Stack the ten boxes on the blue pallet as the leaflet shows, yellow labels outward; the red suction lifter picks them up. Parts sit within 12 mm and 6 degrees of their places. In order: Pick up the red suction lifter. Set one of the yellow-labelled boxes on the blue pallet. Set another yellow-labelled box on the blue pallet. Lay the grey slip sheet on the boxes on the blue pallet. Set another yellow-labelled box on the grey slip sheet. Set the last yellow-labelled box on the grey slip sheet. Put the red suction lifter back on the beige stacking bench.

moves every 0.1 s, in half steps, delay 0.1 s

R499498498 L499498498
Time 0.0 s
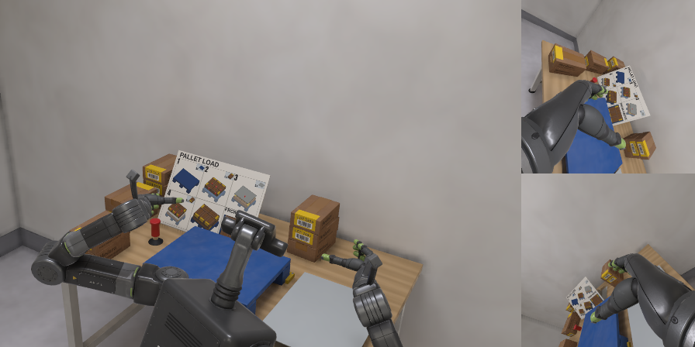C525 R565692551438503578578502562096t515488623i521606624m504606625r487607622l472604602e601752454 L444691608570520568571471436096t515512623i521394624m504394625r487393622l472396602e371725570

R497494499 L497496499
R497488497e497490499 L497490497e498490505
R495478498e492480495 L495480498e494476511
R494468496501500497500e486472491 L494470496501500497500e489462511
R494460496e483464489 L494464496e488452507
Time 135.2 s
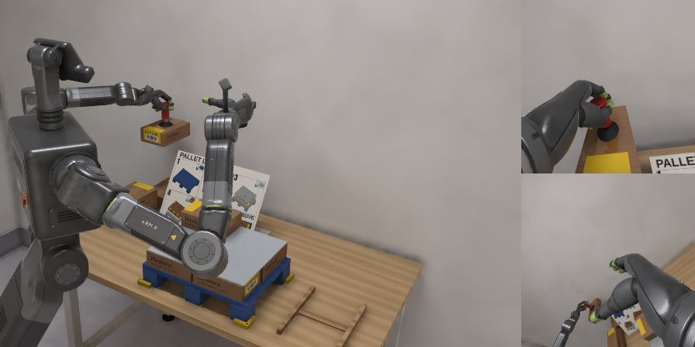C525 R485614612452503588588502548096t515488623i521606624m504606625r487607622l472604602e481671505 L418679776555580525477543413000t522441615i524434623m506428625r492472584l482468568e316652705

hold
hold
B500499501
B499492510
B496478527
B494464545
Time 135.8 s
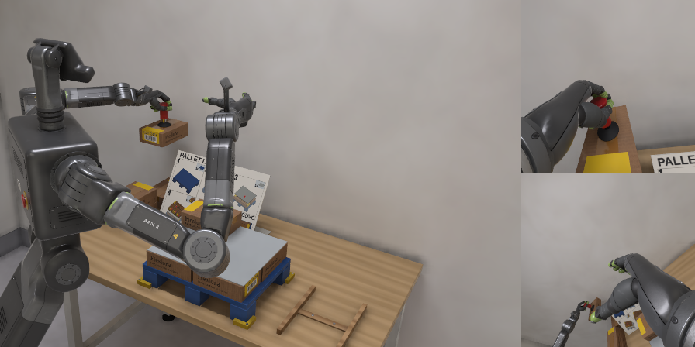C525 R485614614449503586586502551096t515488623i521606624m504606625r487607622l472604602e485671504 L413681775554580527481543412000t522441615i524434623m506428625r492472584l482468568e314653699

B494454557
B494450561
B494452558
B495462548
B496474533
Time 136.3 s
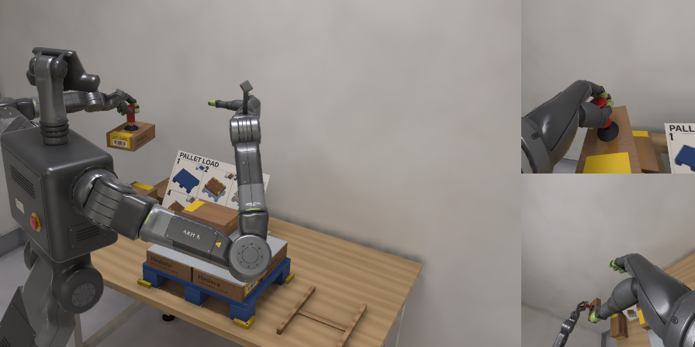C525 R488613610432502573573502568096t515488623i521606624m504606625r487607622l472604602e510671507 L384678752547579538499544410000t522441615i524434623m506428625r492473584l482468568e301653661

B498489514
hold
hold
hold
hold
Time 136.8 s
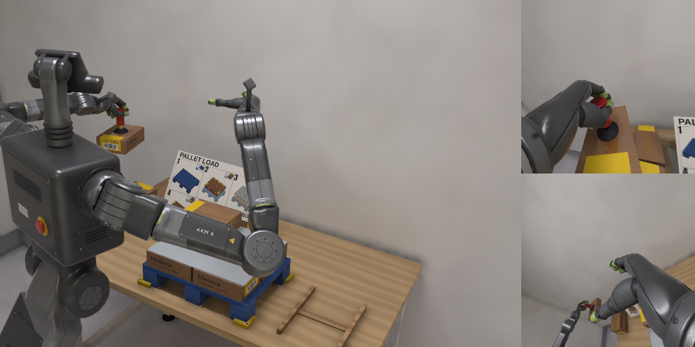C525 R487614613430503572572502570096t515488623i521606624m504606625r487607622l472604602e513671508 L379680753546580539502543410000t522441615i524434623m506428625r492472584l482468568e300653656

hold
hold
hold
hold
R500498498
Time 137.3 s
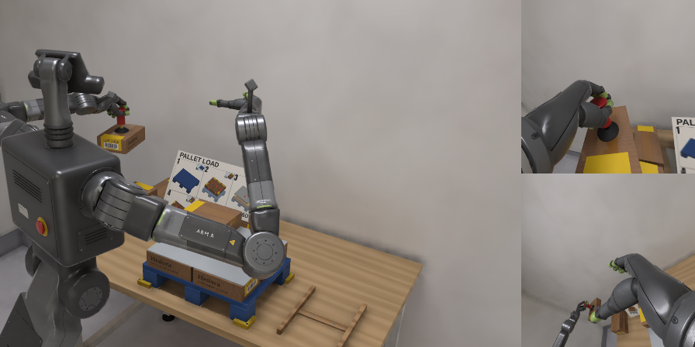C525 R488614612430503572572502570096t515488623i521606624m504606625r487607622l472604602e513671507 L380679752546580539501543410000t522441615i524434623m506428625r492472584l482468568e300653656

hold
L501490494
hold
hold
L499494496
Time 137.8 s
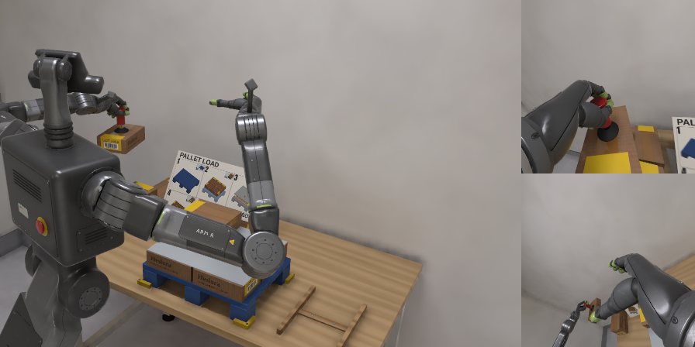C525 R488614612430503572572502570096t515488623i521606624m504606625r487607622l472604602e513671507 L380679752546580539501543410000t522441615i524434623m506428625r492473584l482468568e300653656

hold
L508494486
L525494467
L547496445502504500500
L564502426500506500500
L574506414500506502500
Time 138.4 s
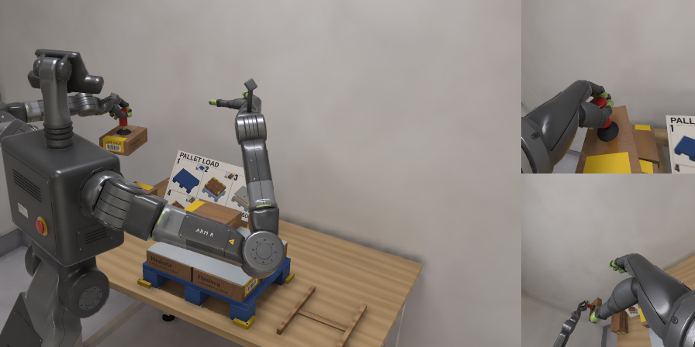C525 R488614612430503572572502570096t515488623i521606624m504606625r487607622l472604602e513671507 L386680745547579539500544410000t522441615i524434623m506428625r492472584l482468568e301653657

L576508410500504502500
L576506410502504502500
L574508410500506500500
L574506410500506500500
L571506408500506500500
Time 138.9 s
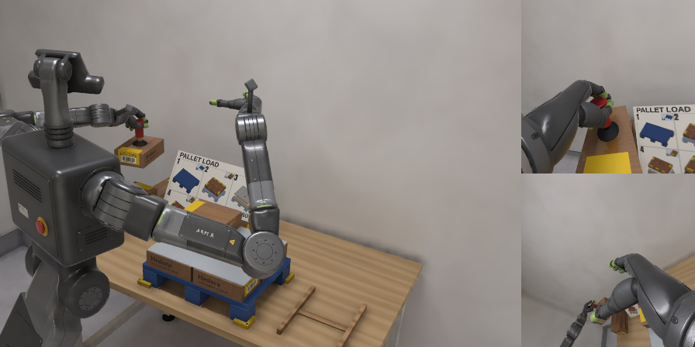C525 R488614612430503572572502570096t515488623i521606624m504606625r487607622l472604602e513671507 L406683724548579537496544410000t522441615i524434623m506428625r492473584l482468568e308663660

L571506406500506502500e550550518
L571508405500506502500e560550518
L569508405502506500500e568554515
L566508403500506500500e573556512
L564508404500506502500e579554509
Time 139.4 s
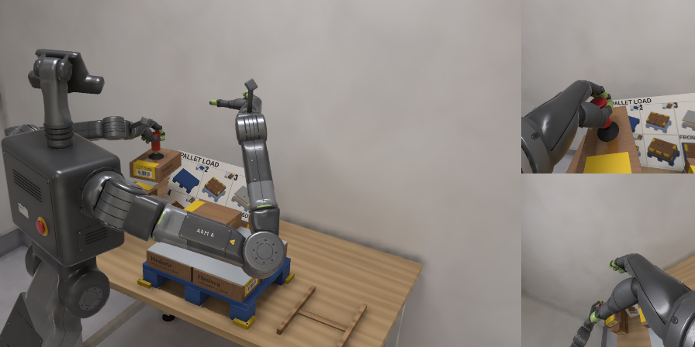C525 R488614612430503572572502570096t515488623i521606624m504606625r487607622l472604602e513671507 L425686702550579535492544411000t522441615i524434623m506428625r492473584l482468568e323677665

L562506402500506502500e586550505
L560508400e587552501
L557508397502506500500e592550492
L555508397502506500500e593548486
L553508397500506500500e594542482
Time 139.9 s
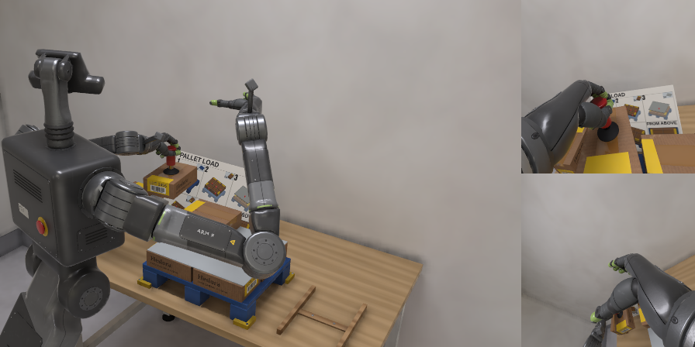C525 R488614612430503572572502570096t515488623i521606624m504606625r487607622l472604602e513671507 L442690678552579533488544411000t522441615i524434623m506428625r492473584l482468568e345690665

L553508395500506500500e599538477
L549508396500506502500e598534471
L547508396500504502500e597532465
L547508394500506500500e596528457
L544508393500506500500e593524453
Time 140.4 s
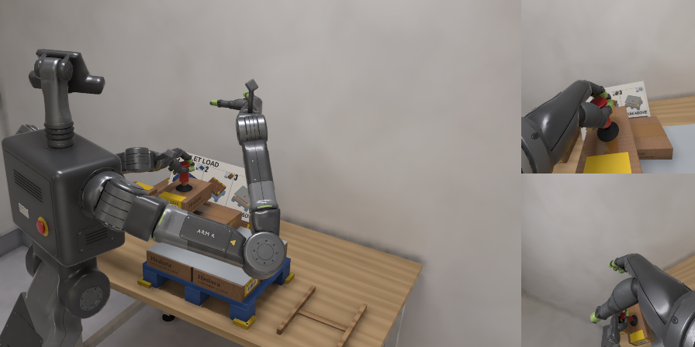C525 R488614612430503572572502570096t515488623i521606624m504606625r487607622l472604602e513671507 L456693653553579530484544412000t522441615i524434623m506428625r492473584l482468568e370699657

L542510393500506500500e590520448
L540508392500506502500t496481485r499496501e587516442
L540508394500506502500t495480484r498493502
L537518396r498493502e564528426
L533540407500504500500t493480484r497494506
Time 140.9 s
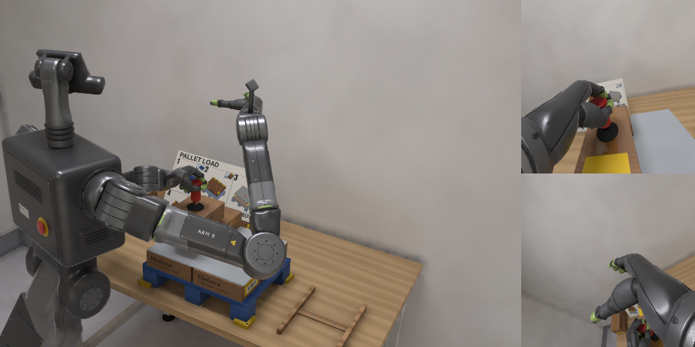C525 R488614611430503572572502570096t515488623i521606624m504606625r487607622l472604602e513671507 L468696626554580528480544413000t522441615i524434623m506429624r492470580l482468568e391704642

L524556429500504500500r498495510e508546430
L514560453t492480483e487544447
L504548475e482530469
L499522492e492510491
hold
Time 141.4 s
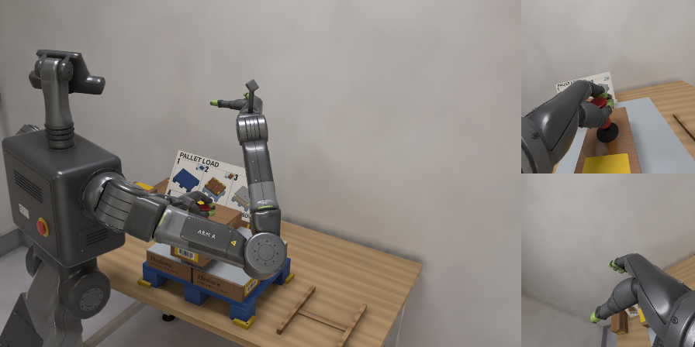C525 R488614611430503572572502570096t515488623i521606624m504606625r487607622l472604602e513670507 L474710613554580527478544413000t522441615i523434623m506429624r491471580l482468568e391712631

hold
L496494499
hold
hold
L496496501
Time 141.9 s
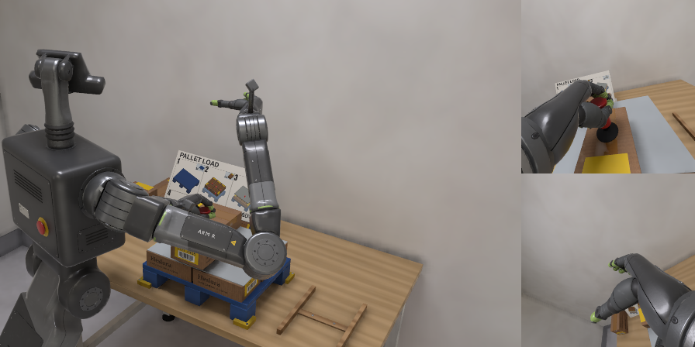C525 R488614611430503572572502570096t515488623i521606624m504606625r487607622l472604602e513671507 L474710613555580526478544413000t522441615i523434623m506429624r491471580l482468568e391712631

L492498503
hold
hold
hold
hold
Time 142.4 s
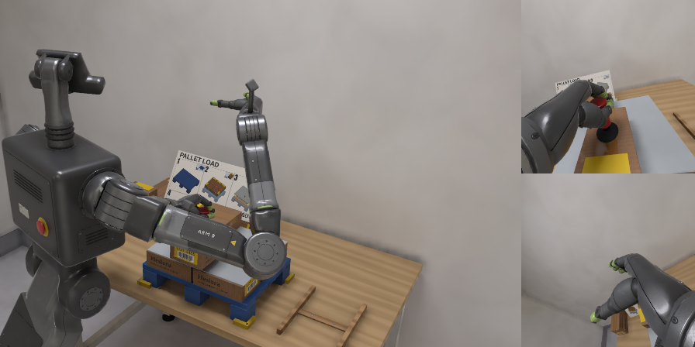C525 R488614611430503572572502570096t515488623i521606624m504606625r487607622l472604602e513671507 L473710613555580526478544413000t522441615i523434623m506429624r491471580l482468568e390712631

L505504507504502497500
L513512518507502495500
L512516522
L507516519
L502514510
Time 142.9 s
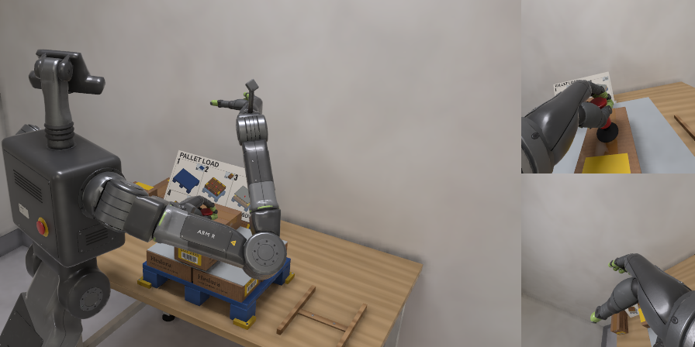C525 R488614611430503572572502570096t515488623i521606624m504606625r487607622l472604602e513671507 L476713616557577528479547414000t522441615i523434623m506429624r491471580l482468568e388712633

L499514504
L498512498
L496510501498500500500
L497506505490502504500
L500502512481502505500e495498509
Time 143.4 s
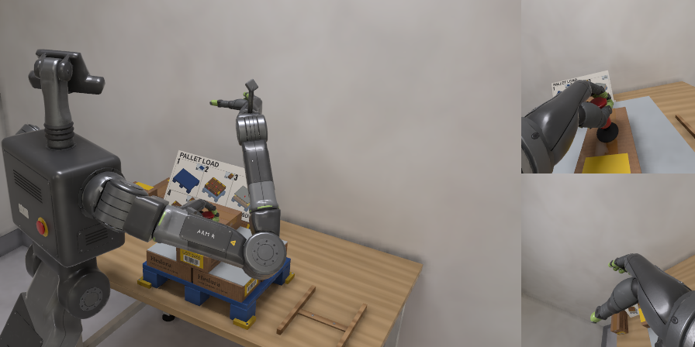C525 R488613611430503572572502570096t515488623i521606624m504606625r487607622l472604602e513671507 L477716617557577528479546414000t522441615i524434623m506428624r491471580l482468568e386713633

L501500518475500506500e495498509
L502500522471500507500e495500507
L502500522471500507500e493502505
L499502520473500507500e493502505
L499504516477500506500e494500503
